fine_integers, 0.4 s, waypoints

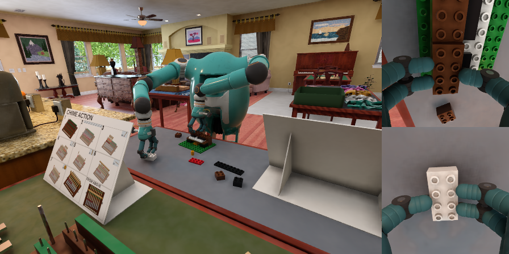R 581 -176 27, 0 0 -100, -100 -5 0, 25, tips 0 -23 130, 12 19 131, -12 19 131. L 315 -38 52, 15 -8 -98, 92 -36 17, 26, tips 0 23 129, 12 -20 131, -12 -20 131. Base. Camera 1238 314 436, -87 -36 -33, -37 93 -4
58119,-17599,2654,-22751,21645,6,2479,0,-2290,13012,1152,1895,13140,-1151,1903,13097,31478,-3847,5232,24717,16778,1273,2554,0,2294,12930,1151,-1972,13070,-1152,-1968,13088,0,0,0

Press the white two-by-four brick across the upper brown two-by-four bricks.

58118,-17603,2653,-22670,21672,15,1005,0,-1188,12412,1151,1005,12706,-1151,1011,12671,31497,-3823,4717,24725,16774,1262,1119,0,1224,12272,1151,-1336,12828,-1152,-1216,12797,6,46,3
